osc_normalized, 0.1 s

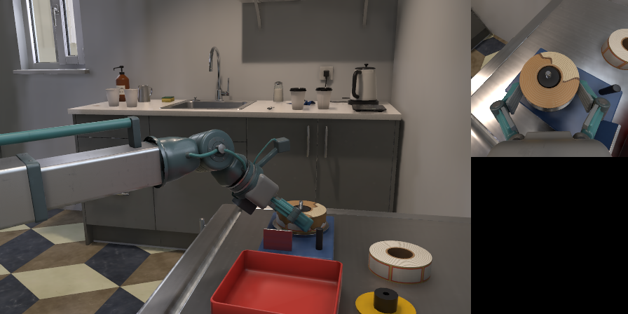R 685 689 43, 62 45 -65, 58 -81 0, 93. Camera 759 -88 346, -23 94 -23, 97 24 -1

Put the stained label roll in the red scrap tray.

[0.000, 0.001, 0.066, 0.000, 0.000, 0.000, -0.75]
